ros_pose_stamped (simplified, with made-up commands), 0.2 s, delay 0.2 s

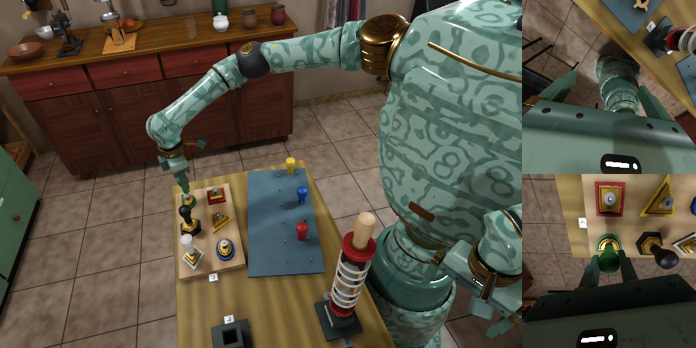R 477 -562 119, -1 1 -100, 21 98 1, 32. L 282 157 220, 4 0 -100, 0 -100 0, 110. Base. Camera 687 140 810, -42 -58 -70, -78 63 -6
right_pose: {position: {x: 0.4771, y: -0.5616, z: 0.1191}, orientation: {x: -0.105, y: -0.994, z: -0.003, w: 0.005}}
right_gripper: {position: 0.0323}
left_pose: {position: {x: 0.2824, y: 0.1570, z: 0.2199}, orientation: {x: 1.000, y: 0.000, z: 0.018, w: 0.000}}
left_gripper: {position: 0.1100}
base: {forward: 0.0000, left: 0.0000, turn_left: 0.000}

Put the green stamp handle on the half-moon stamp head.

right_pose: {position: {x: 0.4797, y: -0.5632, z: 0.1114}, orientation: {x: -0.105, y: -0.994, z: 0.001, w: 0.003}}
right_gripper: {position: 0.0224}
left_pose: {position: {x: 0.2817, y: 0.1569, z: 0.2200}, orientation: {x: 1.000, y: 0.000, z: 0.018, w: 0.000}}
base: {forward: 0.0000, left: 0.0001, turn_left: 0.000}
